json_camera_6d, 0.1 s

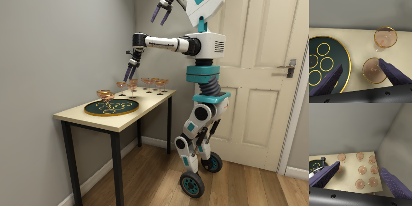R 23 -681 1394, -49 68 54, 60 -19 78, 128. L -219 -198 1364, -41 86 32, 19 -26 95, 112. Base. Camera 1114, 0 -96 -28
{"right": {"position": [0.023, -0.681, 1.394], "rotation": [-0.632, -0.707, 0.318, 0.600, -0.187, 0.778], "gripper": 0.128}, "left": {"position": [-0.219, -0.198, 1.364], "rotation": [-0.894, -0.444, 0.055, 0.188, -0.262, 0.947], "gripper": 0.112}, "base": [0.000, 0.000, 0.000]}

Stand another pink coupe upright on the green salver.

{"right": {"position": [0.023, -0.681, 1.394], "rotation": [-0.632, -0.707, 0.318, 0.600, -0.186, 0.778], "gripper": 0.128}, "left": {"position": [-0.202, -0.200, 1.402], "rotation": [-0.888, -0.458, 0.027, 0.171, -0.275, 0.946], "gripper": 0.112}, "base": [0.000, 0.000, 0.000]}
